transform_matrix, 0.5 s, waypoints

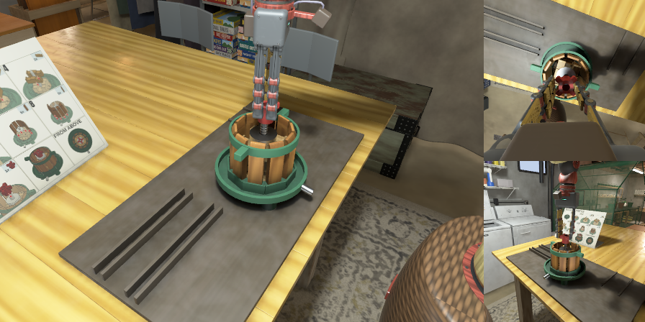R 536 57 225, -2 1 -100, 47 -88 -2, 41. Camera 196 548 558, 49 -60 -63, -76 -64 2
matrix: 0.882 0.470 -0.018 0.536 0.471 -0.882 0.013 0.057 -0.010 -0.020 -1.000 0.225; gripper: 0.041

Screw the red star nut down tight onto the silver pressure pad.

matrix: 0.989 0.148 -0.012 0.537 0.149 -0.989 0.014 0.058 -0.009 -0.016 -1.000 0.223; gripper: 0.031
